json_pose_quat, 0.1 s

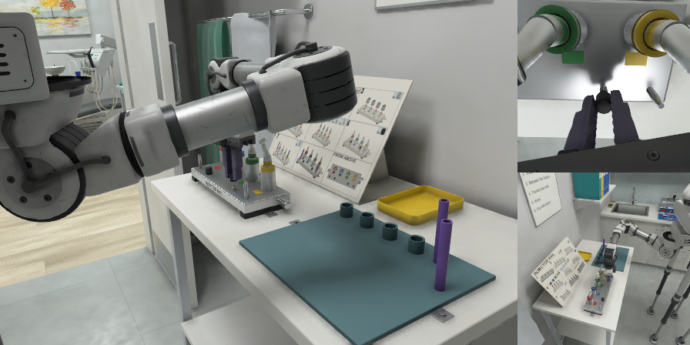R 643 204 71, 0 0 -100, 11 -99 0, 17. Base. Camera 155 -544 370, 57 76 -32, 79 -61 -5
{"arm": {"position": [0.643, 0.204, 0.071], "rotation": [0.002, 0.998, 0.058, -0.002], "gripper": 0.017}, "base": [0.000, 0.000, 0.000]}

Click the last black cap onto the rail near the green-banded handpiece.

{"arm": {"position": [0.643, 0.204, 0.064], "rotation": [0.001, 0.998, 0.058, -0.001], "gripper": 0.010}}
